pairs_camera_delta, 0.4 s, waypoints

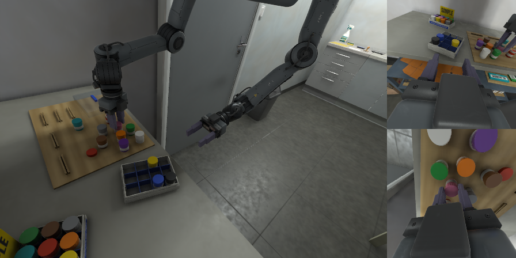R -304 -25 712, -14 76 63, -38 55 -74, 33. L 7 32 672, -76 49 -43, -65 -55 52, 60. Base. Camera 527, 14 -76 -63

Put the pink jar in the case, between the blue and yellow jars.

R: position x=+1 y=-2 z=-2 rotation rx=-0.3 ry=-0.1 rz=-0.2 grip=-10 | L: position x=+0 y=+0 z=+0 rotation rx=+0.2 ry=-0.1 rz=-0.3 | base forward=+0 left=+0 turn_left=+0.0
